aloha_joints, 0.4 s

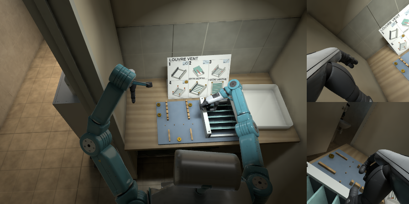R joints 85 20 -36 28 95 -104 -77, 602 -208 120, -22 29 -93, 6 96 28, 23, tips 16 21 106, 17 73 108, 6 44 74. L joints 137 28 -62 71 79 -115 39, 515 207 521, 0 0 -100, -100 0 0, 96, tips 15 12 123, 21 -106 124, 4 -106 125. Torso joints 226. Base. Camera -49 157 1216, 57 -4 -82, -12 -99 -4
[2.396, 0.496, -1.081, 1.231, 1.380, -2.013, 0.687, 1.00, 0.015, 0.012, 0.123, 0.021, -0.106, 0.124, 0.004, -0.106, 0.125, 1.486, 0.356, -0.627, 0.481, 1.663, -1.811, -1.336, 0.24, 0.016, 0.021, 0.106, 0.017, 0.073, 0.108, 0.006, 0.044, 0.074, 0.226, 0.000, 0.000, 0.000]

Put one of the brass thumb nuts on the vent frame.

[2.397, 0.495, -1.081, 1.230, 1.380, -2.014, 0.686, 1.00, 0.015, 0.012, 0.123, 0.021, -0.106, 0.124, 0.004, -0.106, 0.125, 1.497, 0.361, -0.627, 0.492, 1.671, -1.821, -1.317, 0.24, 0.016, 0.021, 0.106, 0.017, 0.073, 0.108, 0.006, 0.044, 0.074, 0.226, 0.000, 0.000, 0.000]
